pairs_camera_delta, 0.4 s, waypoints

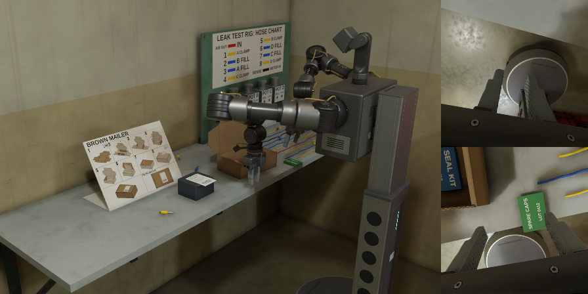R 350 -22 2395, -22 84 49, 66 -24 71, 79. L 143 143 2063, 0 94 34, 63 -26 73, 30. Base. Camera 1721, 1 -94 -34

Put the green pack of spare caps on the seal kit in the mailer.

R: position x=+27 y=+32 z=+32 rotation rx=-0.6 ry=+1.2 rz=-0.9 | L: position x=-1 y=+1 z=-1 | base forward=+0 left=+0 turn_left=+0.0
